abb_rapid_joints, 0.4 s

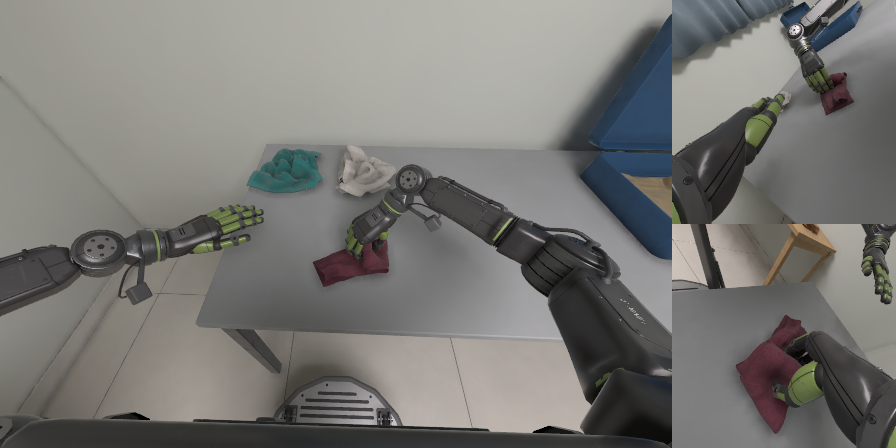R joints 62 28 -70 77 99 -78 -75, 464 -74 784, 1 -2 -100, -43 90 -2, 31, tips 16 28 123, 21 72 125, 4 75 125, -12 72 122, -28 74 109. L joints 35 85 -60 119 129 -17 -61, 410 247 859, 26 -32 -91, -58 70 -42, 29, tips 55 -104 74, 27 -143 97, 4 -153 102, -18 -145 97, -40 -123 85. Torso joints 367. Base. Head 1 50. Camera 99 3 1331, 64 2 -77, 3 -100 0
T_ROB_R: MoveAbsJ [61.8,28.0,-70.4,76.7,99.1,-78.4,-75.0], vmax, fine, tool0;
T_ROB_R: g_MoveTo 30.8;
T_ROB_R: Set_thumb [15.6,27.5,122.9];
T_ROB_R: Set_index [21.0,71.8,124.9];
T_ROB_R: Set_middle [4.3,74.9,124.9];
T_ROB_R: Set_ring [-12.1,72.5,122.0];
T_ROB_R: Set_little [-27.8,74.2,109.4];
T_ROB_L: MoveAbsJ [34.9,85.5,-59.6,119.0,128.9,-16.6,-61.0], vmax, fine, tool0;
T_ROB_L: g_MoveTo 29.5;
T_ROB_L: Set_thumb [55.3,-103.8,74.2];
T_ROB_L: Set_index [26.6,-143.4,96.7];
T_ROB_L: Set_middle [4.3,-153.2,102.2];
T_ROB_L: Set_ring [-17.7,-144.6,97.3];
T_ROB_L: Set_little [-39.6,-122.7,85.0];
Set_torso [367.1];
Set_base [0.0,0.0,0.0];
Set_head [1.5,49.9];

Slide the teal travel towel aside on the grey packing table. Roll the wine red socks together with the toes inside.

T_ROB_R: MoveAbsJ [61.7,28.2,-70.2,76.2,99.4,-78.7,-75.7], vmax, fine, tool0;
T_ROB_R: g_MoveTo 21.2;
T_ROB_R: Set_thumb [15.6,31.7,122.0];
T_ROB_R: Set_index [21.0,67.3,124.7];
T_ROB_R: Set_middle [4.3,70.5,124.4];
T_ROB_R: Set_ring [-12.1,66.7,122.0];
T_ROB_R: Set_little [-27.8,68.9,109.4];
T_ROB_L: g_MoveTo 29.1;
T_ROB_L: Set_thumb [55.7,-104.1,73.8];
T_ROB_L: Set_index [26.5,-143.0,96.9];
T_ROB_L: Set_middle [4.4,-152.6,102.8];
T_ROB_L: Set_ring [-17.8,-144.6,97.3];
Set_base [-0.1,0.0,0.0];
